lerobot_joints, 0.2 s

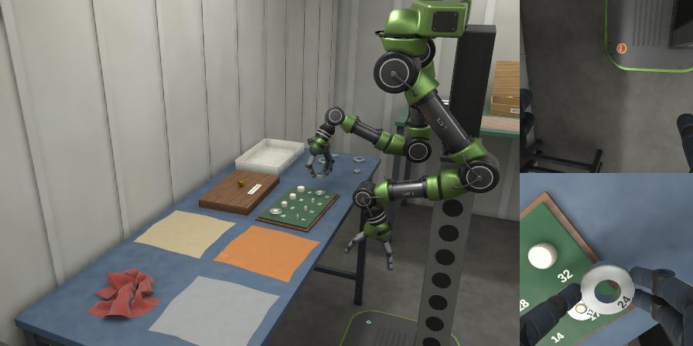R joints -11 -12 126 25 -86 141, 398 -115 948, -2 -3 -100, -57 -82 4, 41, tips 0 -30 145, 12 29 146, -12 29 146. L joints 0 -49 123 0 -103 -6, 116 212 804, 19 -6 -98, -98 7 -20, 126, tips 0 75 145, 12 -74 147, -12 -74 147. Torso joints 698. Base. Camera -122 1648 1690, 38 -85 -38, -91 -40 -1
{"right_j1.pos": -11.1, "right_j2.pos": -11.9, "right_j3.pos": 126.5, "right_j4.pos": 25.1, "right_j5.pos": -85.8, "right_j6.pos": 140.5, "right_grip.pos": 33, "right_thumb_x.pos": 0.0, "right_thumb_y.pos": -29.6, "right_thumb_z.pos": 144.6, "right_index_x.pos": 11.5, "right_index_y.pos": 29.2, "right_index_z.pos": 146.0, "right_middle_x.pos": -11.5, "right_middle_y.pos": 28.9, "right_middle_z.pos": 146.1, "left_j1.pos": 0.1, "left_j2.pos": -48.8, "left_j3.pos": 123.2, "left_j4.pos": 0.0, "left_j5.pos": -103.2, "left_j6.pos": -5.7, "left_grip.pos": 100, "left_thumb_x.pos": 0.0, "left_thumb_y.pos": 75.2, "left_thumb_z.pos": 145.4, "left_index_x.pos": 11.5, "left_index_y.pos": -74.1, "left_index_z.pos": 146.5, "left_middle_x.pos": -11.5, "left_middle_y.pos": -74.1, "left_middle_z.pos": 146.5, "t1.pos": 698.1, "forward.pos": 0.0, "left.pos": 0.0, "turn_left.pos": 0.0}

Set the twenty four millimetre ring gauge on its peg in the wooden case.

{"right_j1.pos": -18.7, "right_j2.pos": -7.0, "right_j3.pos": 122.0, "right_j4.pos": 23.6, "right_j5.pos": -84.1, "right_j6.pos": 144.1, "right_grip.pos": 21, "right_thumb_x.pos": 0.0, "right_thumb_y.pos": -17.5, "right_thumb_z.pos": 141.9, "right_index_x.pos": 11.5, "right_index_y.pos": 19.3, "right_index_z.pos": 144.0, "right_middle_x.pos": -11.5, "right_middle_y.pos": 19.4, "right_middle_z.pos": 144.1, "left_j1.pos": 0.2, "left_j2.pos": -48.8, "left_j3.pos": 123.2, "left_j4.pos": 0.0, "left_j5.pos": -103.2, "left_j6.pos": -5.8, "left_grip.pos": 100, "left_thumb_x.pos": 0.0, "left_thumb_y.pos": 75.2, "left_thumb_z.pos": 145.4, "left_index_x.pos": 11.5, "left_index_y.pos": -74.1, "left_index_z.pos": 146.5, "left_middle_x.pos": -11.5, "left_middle_y.pos": -74.1, "left_middle_z.pos": 146.5, "t1.pos": 698.2, "forward.pos": 0.0, "left.pos": 0.2, "turn_left.pos": 0.0}
